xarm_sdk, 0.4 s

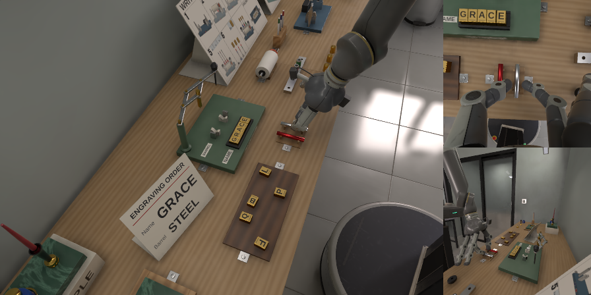R 509 69 902, 37 7 -93, 16 -99 -1, 19, tips 0 -22 176, 30 125 157, 0 20 178, -30 125 157. Camera 307 703 1597, 38 -49 -78, -84 -54 -6
arm.set_servo_cartesian([509.4, 69.1, 901.5, -179.1, -22.0, 8.9])
arm.set_gripper_position(103)
arm.move_thumb(0.0, -22.0, 175.7)
arm.move_index(30.3, 124.8, 156.8)
arm.move_middle(0.0, 19.8, 178.3)
arm.move_ring(-30.3, 124.7, 156.9)

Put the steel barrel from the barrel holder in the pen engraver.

arm.set_servo_cartesian([510.1, 68.5, 897.4, -179.1, -22.0, 8.9])
arm.set_gripper_position(111)
arm.move_thumb(0.0, -22.9, 175.6)
arm.move_index(30.3, 124.3, 156.6)
arm.move_middle(0.0, 20.3, 178.2)
arm.move_ring(-30.3, 124.8, 156.8)
